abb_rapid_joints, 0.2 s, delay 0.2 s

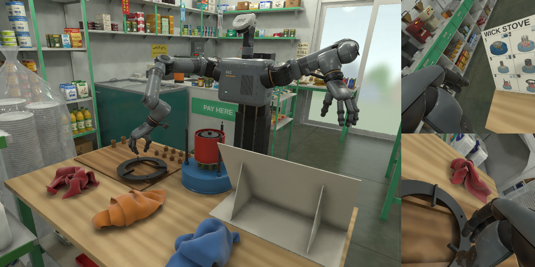R joints 87 51 -103 75 -116 64 -97, 652 -231 94, -10 -14 -99, 86 -52 -1, 23, tips 17 27 123, 25 67 125, 6 67 125, -14 67 121. L joints 71 139 -74 116 -91 59 -132, 399 522 333, 0 0 -100, -70 -71 0, 96, tips 17 13 122, 29 -106 123, 6 -107 125, -18 -107 121. Torso joints 682. Camera 1417 636 579, -78 -53 -33, -57 82 2
T_ROB_R: MoveAbsJ [87.1,50.8,-102.7,74.8,-115.9,64.5,-97.3], vmax, fine, tool0;
T_ROB_R: g_MoveTo 23.2;
T_ROB_R: Set_thumb [17.0,27.0,123.4];
T_ROB_R: Set_index [25.3,66.6,124.7];
T_ROB_R: Set_middle [5.6,66.7,124.7];
T_ROB_R: Set_ring [-14.4,66.9,121.3];
T_ROB_L: MoveAbsJ [70.9,138.6,-74.3,116.3,-91.2,59.2,-131.8], vmax, fine, tool0;
T_ROB_L: g_MoveTo 96.0;
T_ROB_L: Set_thumb [16.8,12.6,122.0];
T_ROB_L: Set_index [29.1,-106.0,123.5];
T_ROB_L: Set_middle [5.6,-106.9,124.6];
T_ROB_L: Set_ring [-18.0,-107.0,121.0];
Set_torso [682.0];

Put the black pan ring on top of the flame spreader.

T_ROB_R: MoveAbsJ [85.2,49.0,-103.3,71.7,-116.9,62.9,-97.5], vmax, fine, tool0;
T_ROB_R: g_MoveTo 24.1;
T_ROB_R: Set_thumb [17.1,26.7,123.5];
T_ROB_R: Set_index [25.2,66.8,124.8];
T_ROB_R: Set_middle [5.6,67.4,124.7];
T_ROB_R: Set_ring [-14.7,66.8,121.3];
